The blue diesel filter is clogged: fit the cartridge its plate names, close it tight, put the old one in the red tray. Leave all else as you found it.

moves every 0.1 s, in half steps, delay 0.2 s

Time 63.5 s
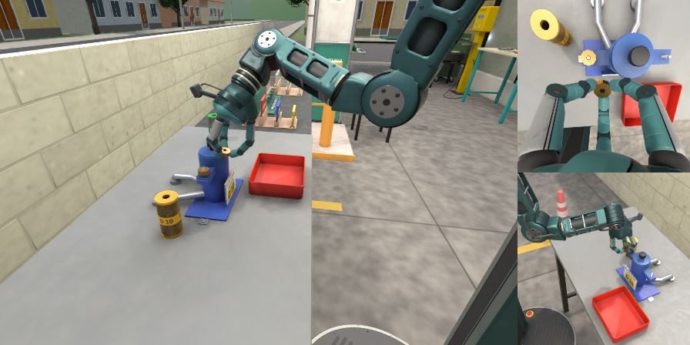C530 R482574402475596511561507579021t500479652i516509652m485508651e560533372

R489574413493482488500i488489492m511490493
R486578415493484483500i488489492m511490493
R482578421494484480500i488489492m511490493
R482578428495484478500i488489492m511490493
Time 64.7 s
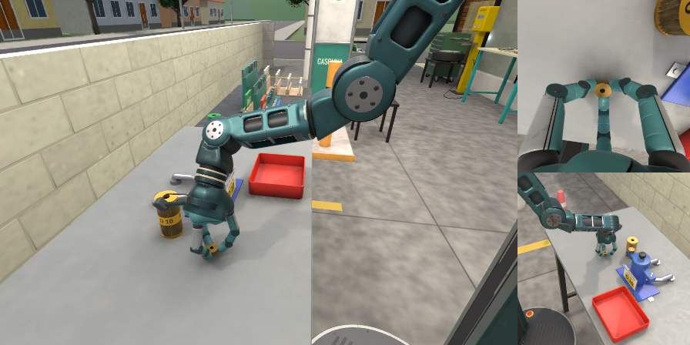C530 R477613365500600500539500592022t500478653i516509652m485509651e543528368

Rt500498500i502501500m498501500
Rt500496500i504502500m496503500
R500500500t500495499i506503500m493504500
Rt500497499
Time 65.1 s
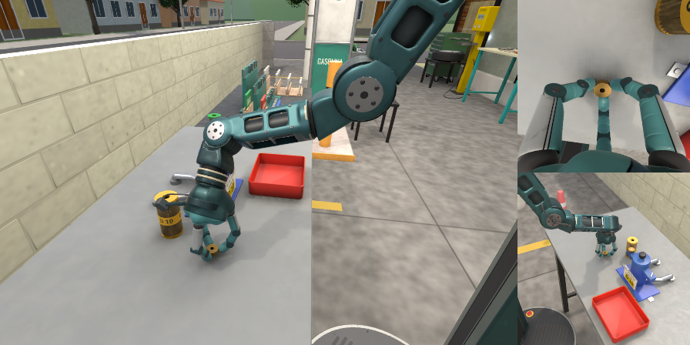C530 R477613365500600500539500592026t500476653i518510652m483510652e543528368

Rt500499500i504502500
Rm498501501
hold
hold
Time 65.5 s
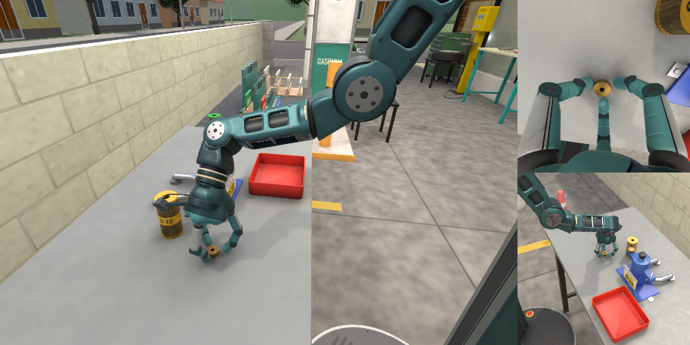C530 R477613365500600500539500592038t500472652i524514652m477513652e543528368

hold
hold
R498500501
R498502501
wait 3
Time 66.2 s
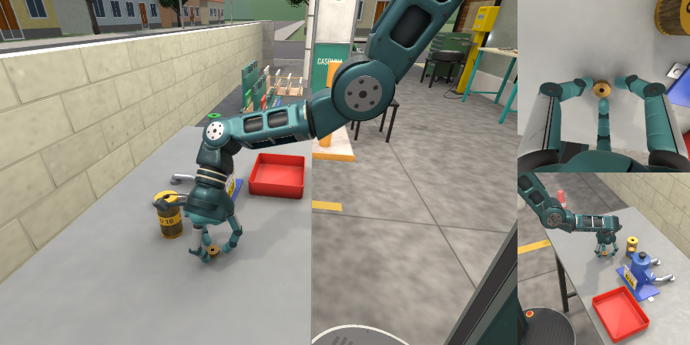C530 R477613365500600500539500592039t500472653i524514652m476514653e543528368

R500482500
R500464500501502502500
R502450504501504511500
R501442506501508522500
R501428515500510530500
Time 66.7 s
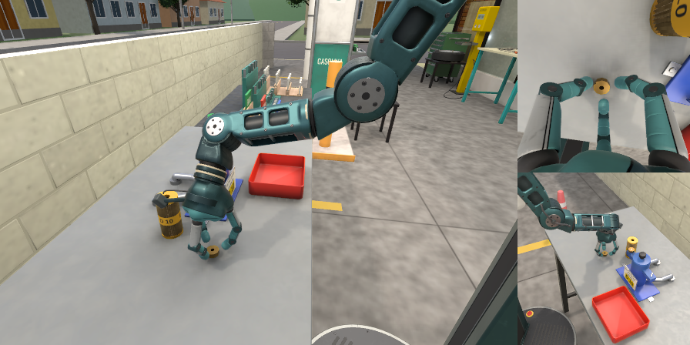C530 R477609365499600500539500592039t500472653i524514652m476514653e545528368

R498418526501512531500
R492416545503514526500
R487420559503516519500
R480428572501516506500
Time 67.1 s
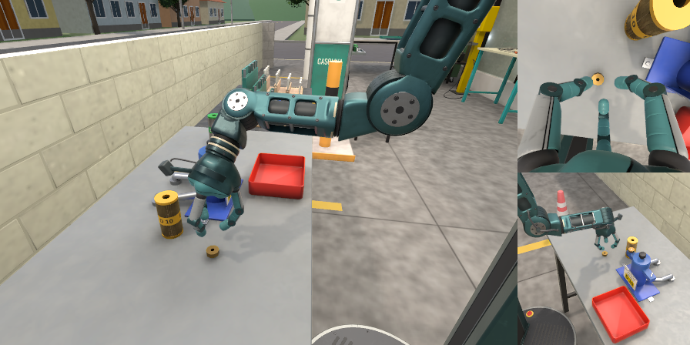C530 R476595368481598501545507589039t500472653i524514652m476514653e558533366

R477438580500516491500
R474452587498516479500
R474466587495514473500
R477482576492512473500
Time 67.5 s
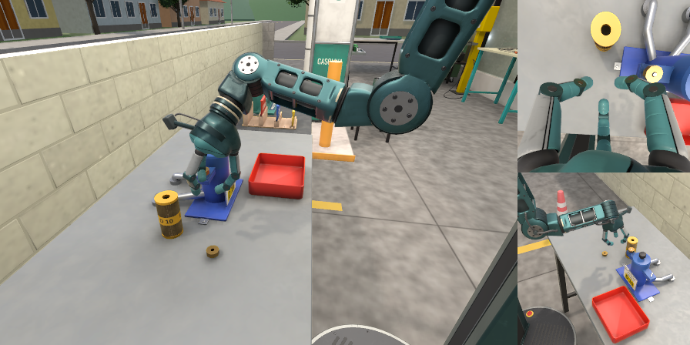C530 R473580382476597505554509584039t500472653i524514652m476514653e557532369

R482494560494510476500
R490506537495506482500
R496510518498504488500
R499508507
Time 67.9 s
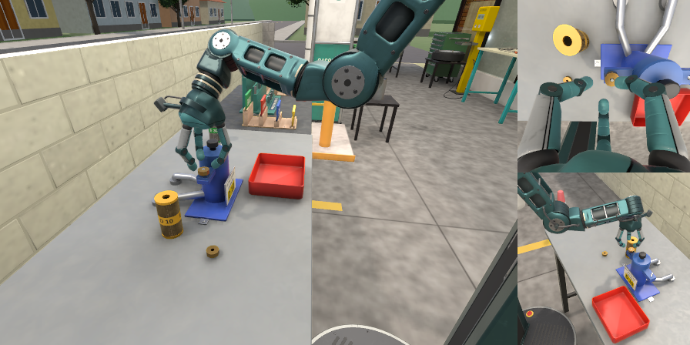C530 R469576398494600501562503578039t500472653i524514652m476514653e541525380

hold
R500502500500500500500
hold
R498500501
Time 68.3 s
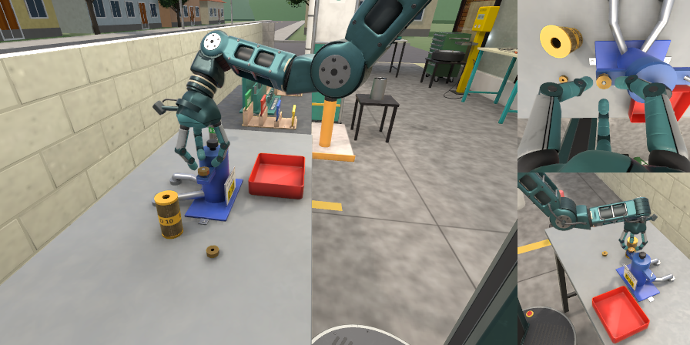C530 R468577400500600500564500577039t500472653i524514652m476514653e538522382

hold
R500502500
R499514498
R499526498
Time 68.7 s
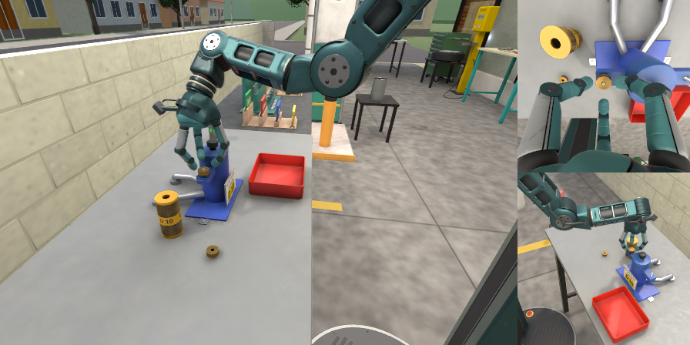C530 R468577400500600500564500577039t500472653i524514652m476514653e537522382

R500530500
R500526500
R500516500
hold
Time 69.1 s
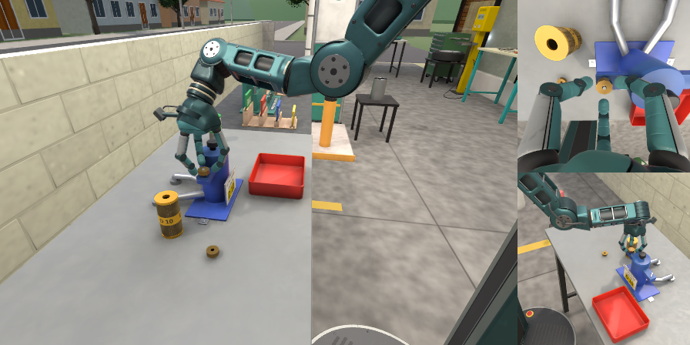C530 R468582400500600500564500577039t500472653i524514652m476514653e537522382

hold
Rt500503500i499499501m503498500
Rt500506500i497498501m505497500
hold
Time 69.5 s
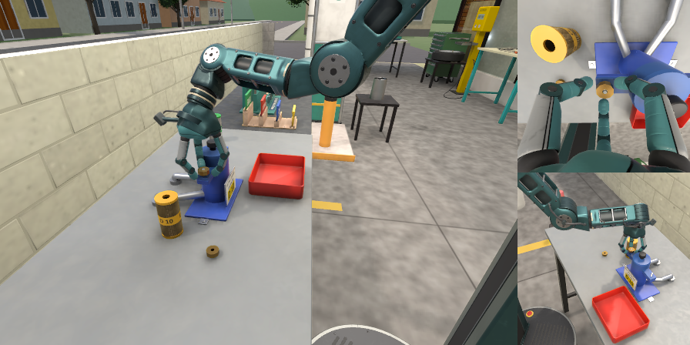C530 R468584400500600500564500577039t500472653i523514652m476514653e537522382

Rt500506500i495497500m505497500
Rt500506500i495497500m505497500
Rt500506500i495497500m505497500
Rt500501500i499499500m505497500
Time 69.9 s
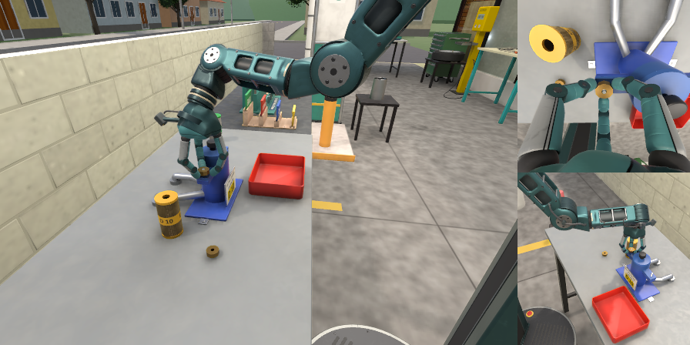C530 R468584400500600500564500577027t500479653i519511653m482511653e537522382

Rt500508496i490494495m509495495
Rt500521488i474485483m525486483
Rt500530481i463479471m535480471
R498498501500494500500t500525486i469482478m529483479
R498498501500460500500t500523487m528484480
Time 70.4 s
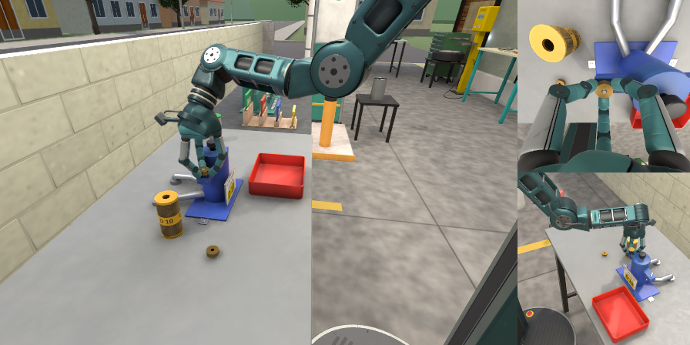C530 R468584400500600500564500577021t500482652i518510653m485509652e537522382

R499498503500424500500
R498498501498404501500t500526484i466480474m531482475
R498498501498398501500t500529482i463478470m534480472
R498498501500396500500t500532479i460477465m537479467
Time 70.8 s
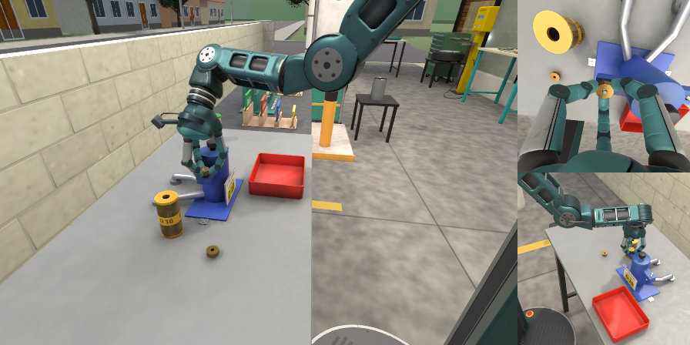C530 R468584400500600501542499591020t500482652i517510652m485508652e533519384

R497498499500404500500t500525486i468481477m530483478
R497496499499438498500t500509496i488493494m511494494
R496496497499474498500t500499500i500500501m499500500
R498498496500494500500t500498500i501501500
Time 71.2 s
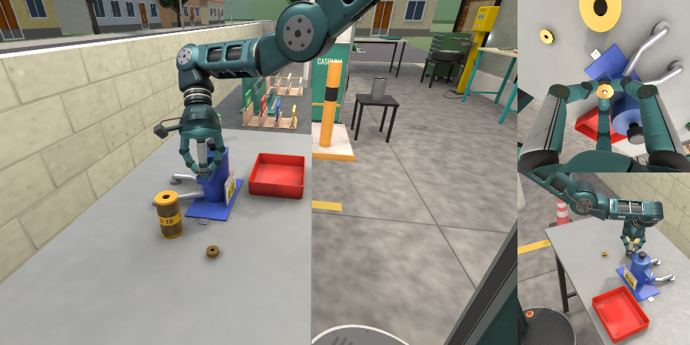C530 R469584400500600500473500596020t500483652i517510652m485508652e520507389

Rt500498500i501501500m499500500
Rt500498499i502501499m499500499
Rt500496499i504502499m496502499
Rt500496500m495503499
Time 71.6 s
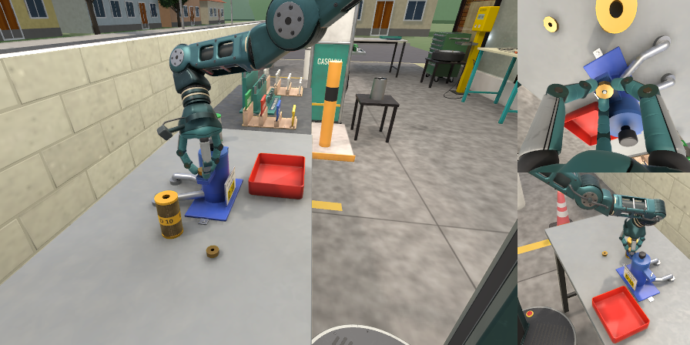C530 R468584400500600500462500593025t500480652i519511653m483510653e518504389

Rt500496501i502501500m495503500
Rm498501501
R501500502500508500500
R499500503500546500500
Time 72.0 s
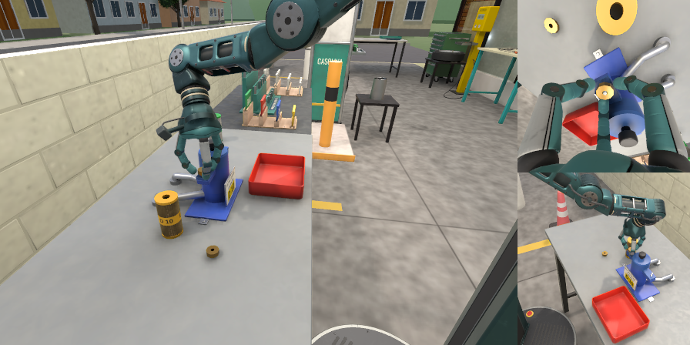C530 R468584400500600500462500593034t500476652i523513652m478513652e518504389

R500498504500584500500
R505498513500580500500
R510498522500552500500
R523500513500524500500
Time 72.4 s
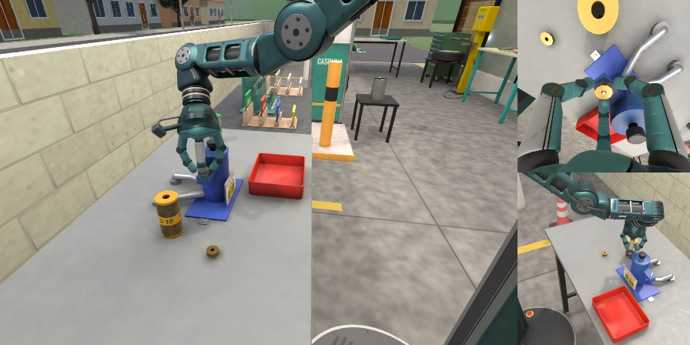C530 R468583400500600500491500600035t500475652i523513652m478513653e523510388

R533502498
R519502481t500504499
R493500465
R472500461
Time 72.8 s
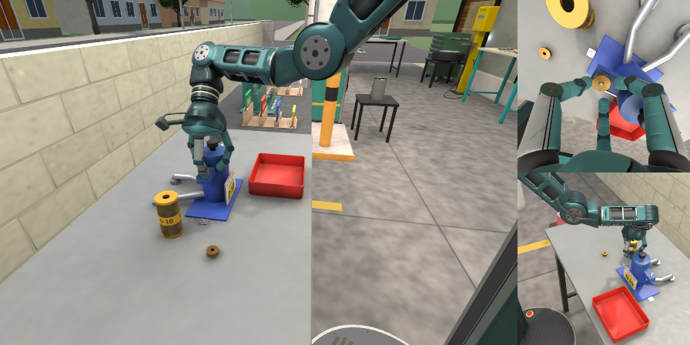C530 R472583402500600500516500599036t500473653i523513652m478513653e531517387

R466502462
R468502488i493496498
R475500520i494497499
R481498544i498499500
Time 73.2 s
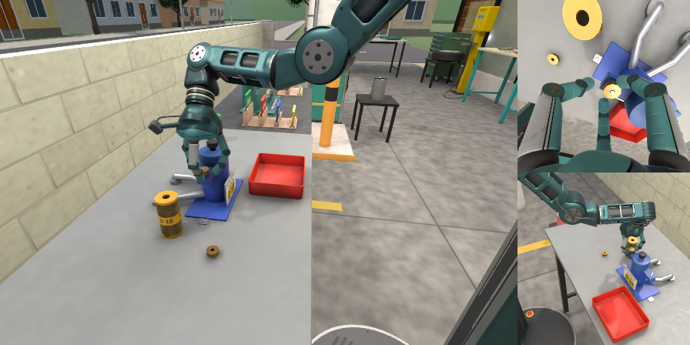C530 R468583396500600500516500599037t500475653i526515653m478513653e530517384

R485498551
R506500536499500503500i501501500m506497498
R532500512
R548500492m501499499
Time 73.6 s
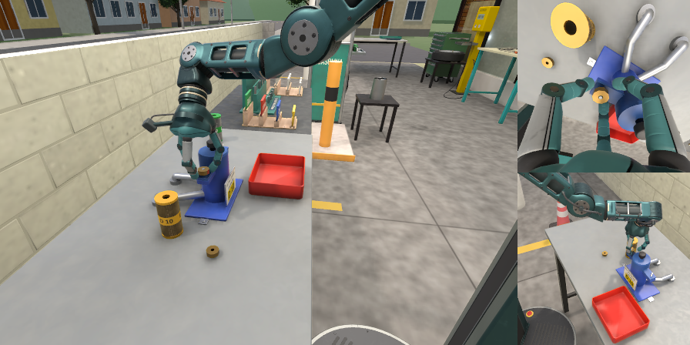C530 R465583402500600500515500599036t500475653i521512652m475514654e523509389

R554500487t500503499
R530500479t500505498m499500500
R495500469
R470502462t500501500
